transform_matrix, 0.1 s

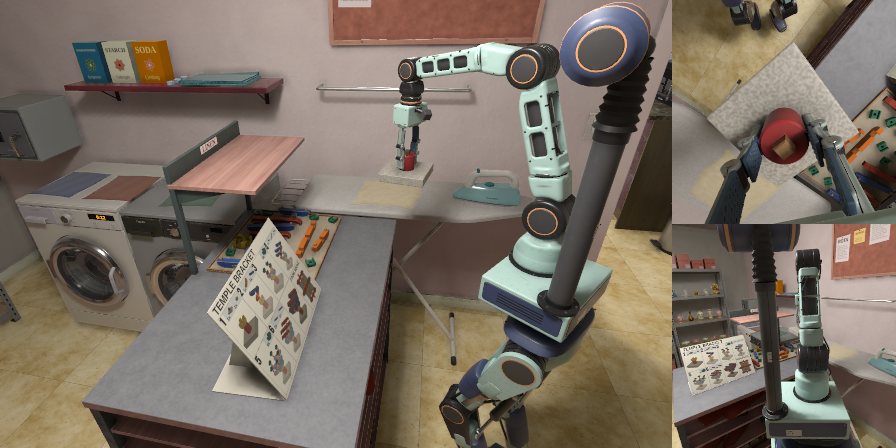R 500 4 367, 0 1 -100, -1 100 1, 51. Base. Camera -290 978 844, 66 -56 -50, -66 -75 -3
matrix: -1.000 -0.013 0.003 0.500 -0.013 1.000 0.005 0.004 -0.003 0.005 -1.000 0.367; gripper: 0.051
base: 0.000 0.000 0.000

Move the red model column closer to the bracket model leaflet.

matrix: -1.000 -0.013 0.005 0.499 -0.013 1.000 0.006 0.004 -0.006 0.006 -1.000 0.374; gripper: 0.038
base: 0.042 -0.026 0.122
